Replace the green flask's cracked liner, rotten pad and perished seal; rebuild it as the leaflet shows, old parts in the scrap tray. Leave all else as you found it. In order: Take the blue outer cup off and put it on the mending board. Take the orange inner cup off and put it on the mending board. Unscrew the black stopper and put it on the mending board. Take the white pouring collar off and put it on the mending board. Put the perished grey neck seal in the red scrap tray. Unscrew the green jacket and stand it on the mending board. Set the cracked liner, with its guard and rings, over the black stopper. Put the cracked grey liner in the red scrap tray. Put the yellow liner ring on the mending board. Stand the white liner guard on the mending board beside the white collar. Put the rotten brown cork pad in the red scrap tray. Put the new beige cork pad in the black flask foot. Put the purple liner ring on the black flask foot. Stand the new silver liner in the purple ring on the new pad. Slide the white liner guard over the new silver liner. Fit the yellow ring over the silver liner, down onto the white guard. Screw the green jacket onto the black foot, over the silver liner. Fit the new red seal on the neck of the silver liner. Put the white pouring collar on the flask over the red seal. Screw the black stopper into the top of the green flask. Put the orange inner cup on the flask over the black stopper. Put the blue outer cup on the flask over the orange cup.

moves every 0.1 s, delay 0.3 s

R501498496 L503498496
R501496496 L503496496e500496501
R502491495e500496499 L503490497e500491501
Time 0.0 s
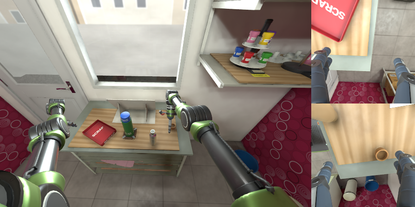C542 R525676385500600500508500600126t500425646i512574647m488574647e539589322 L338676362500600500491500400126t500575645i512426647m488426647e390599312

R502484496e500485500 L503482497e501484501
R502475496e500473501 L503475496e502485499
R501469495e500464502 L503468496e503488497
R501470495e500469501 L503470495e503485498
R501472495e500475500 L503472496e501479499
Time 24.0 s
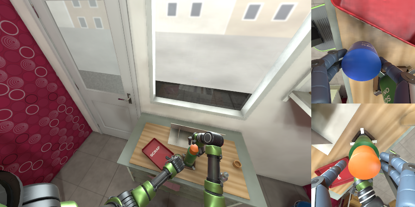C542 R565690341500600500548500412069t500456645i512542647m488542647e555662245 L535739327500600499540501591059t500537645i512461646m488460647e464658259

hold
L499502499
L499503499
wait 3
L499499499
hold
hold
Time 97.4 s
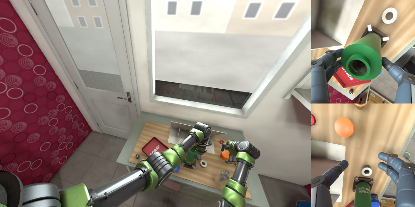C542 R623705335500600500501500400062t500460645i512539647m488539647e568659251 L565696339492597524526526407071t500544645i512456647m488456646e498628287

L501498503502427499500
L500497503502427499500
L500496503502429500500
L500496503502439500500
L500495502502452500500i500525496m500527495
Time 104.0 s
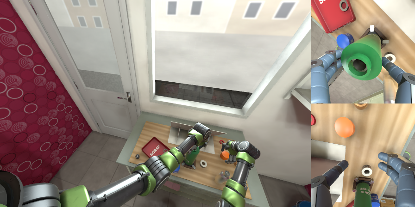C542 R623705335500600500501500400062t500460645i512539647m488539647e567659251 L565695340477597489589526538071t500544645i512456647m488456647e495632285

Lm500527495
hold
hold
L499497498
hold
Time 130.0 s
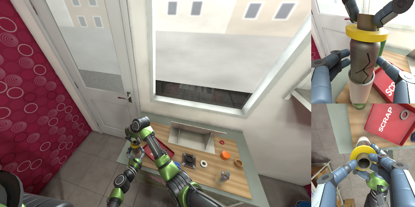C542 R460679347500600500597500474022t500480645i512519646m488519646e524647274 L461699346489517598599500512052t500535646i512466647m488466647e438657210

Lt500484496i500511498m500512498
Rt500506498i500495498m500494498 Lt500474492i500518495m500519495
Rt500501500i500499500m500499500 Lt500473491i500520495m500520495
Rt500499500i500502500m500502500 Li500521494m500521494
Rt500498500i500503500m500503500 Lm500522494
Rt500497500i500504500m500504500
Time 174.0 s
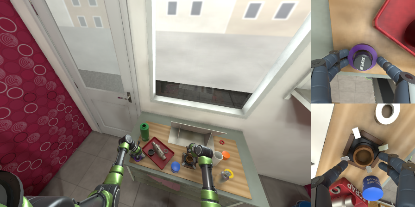C542 R566724341500600500529500404064t500459645i512539646m488540646e554662239 L460739347500600501596500473057t500537645i512463647m488463647e443659268

hold
L500501499
L499498500
L499493501
L499486501
L500481500
L500481499
L500484499
L500490499
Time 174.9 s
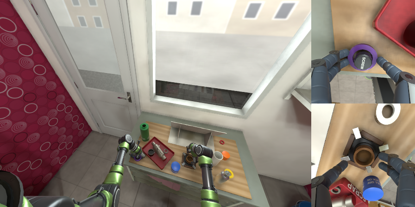C542 R566724341500600500529500404064t500459645i512539646m488540646e554662239 L460737347500600500596500473057t500537645i512463646m488463646e443659268

hold
L500498499
hold
hold
hold
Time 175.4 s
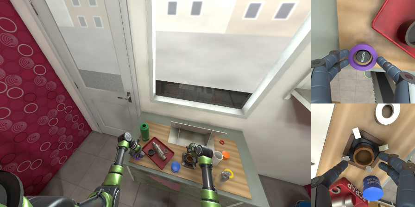C542 R566724341500600500529500404064t500459645i512539646m488540646e554662239 L460731347500600501596500473057t500537645i512463646m488463646e443659267

R500493498 L500492499
R501485497500501500500 L502485499
R505472495500502500500 L510479499500499500500
R510462491500504500500 L521477498500497500500
R518454484500506500500 L537478497500495500500
R526452478500508500500 L551480495500494500500
R534454472500509500500 L562484495500493500500
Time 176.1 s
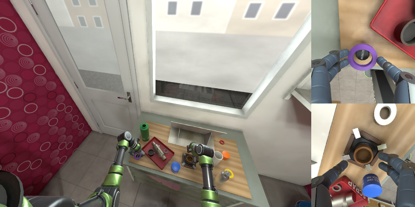C542 R566720340501600500529500404064t500459645i512539646m488540646e554662238 L461728347500600501596500473057t500537645i512463646m488463646e443659266

R539459469499510500500 L567487495500491500500
R542465466499510500500 L569490495500490500500
R544469464499510500500 L569492495500489499500
R545473462500510500500 L569493495500489499500
R546475462500510500500 L569494494500489499500
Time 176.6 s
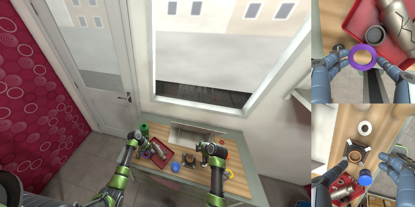C542 R578701331500600501518500402064t500459645i512539646m488540646e553663234 L482720346499600500598501482057t500537645i512463646m488463646e447660265

R546478462500509500500 L569495494500489499500
R545482463499508500500 L569496494501488499500
R540491467499507499500 L569497495501488499500
R533499473499505499500 L569498495501489499500
R521506481 L569499495500490499500
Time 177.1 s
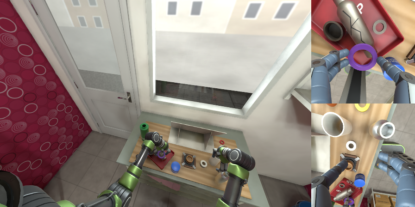C542 R597689316500600501503501400064t500459645i512539646m488540646e551663231 L512717344499600499600501499057t500537645i512463646m488463646e456658267

R511509489500502500500 L568500495500490499500
R504508494 L568503495500491499500
L565506495501491499500
L556511495501493499500
L544514495501495499500
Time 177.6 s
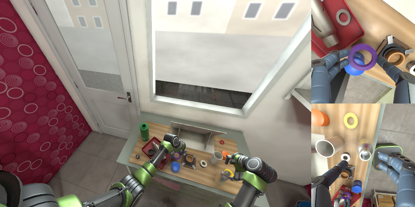C542 R610689306500600500496500400064t500459645i512539646m488540646e551663231 L541717342499600499599501515057t500537645i512463646m488463646e469653274

L527516497
L513515498
L504510499500499500500
hold
hold
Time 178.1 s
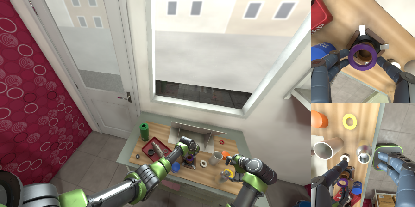C542 R610690305500600500495500400064t500459645i512539646m488540646e550663230 L564722341499600500597501525057t500537645i512463646m488463646e485642281

L498500499
hold
hold
hold
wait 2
L498499499
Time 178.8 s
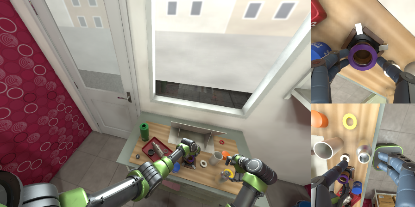C542 R610690305500600500495500400064t500459645i512539646m488540646e550663230 L565725341499600500597501525057t500537645i512463646m488463646e488640282

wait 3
R498506499 L499502498
R498514499 L499505498
R498524499 L499506498
R498530499 L499506499
R498534499 L499504499
R498534499
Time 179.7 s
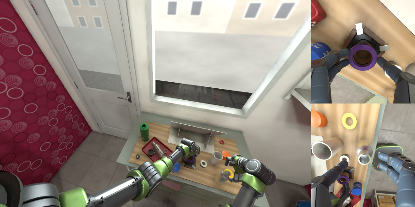C542 R610693305500600500495500400064t500459645i512539646m488540646e550662230 L565726340499600500597501526057t500537645i512463646m488463646e488640282

R499529499 L498500499
R499521499
R499512499
hold
hold
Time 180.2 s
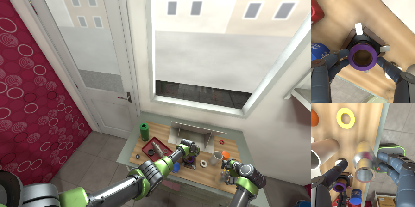C542 R610707305500600500495500400064t500459645i512539646m488540646e547662228 L565728341499600500597501525057t500537645i512463646m488463646e489639283

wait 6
Rt500505500i500495500m500495500 Lt500494500i500505500m500505500
Lt500498500i500501500m500501500
Rt500505500i500495500m500495500 Lt500501500i500499500m500499500
Rt500505500i500495500m500495500 L499499499t500502500i500498500m500498500
Rt500505500i500495500m500495500 L499494499t500504500i500497500m500497500
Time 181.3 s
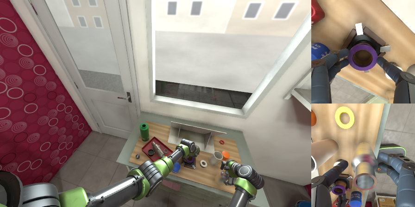C542 R610709305500600500495500400060t500461645i512538646m488538646e547662227 L565728341499600500597501525057t500537646i512463647m488463647e488639283

Rt500505500i500495500m500495500 L499488499t500505500i500495500m500495500
Rt500505500i500495500m500495500 L499483499t500508500i500493500m500493500
R499499499t500501500i500499500m500499500 L499482499t500506500
Rt500512497i500491498m500491498 L499487499
Rt500524492i500482495m500482495 L499493499t500501500
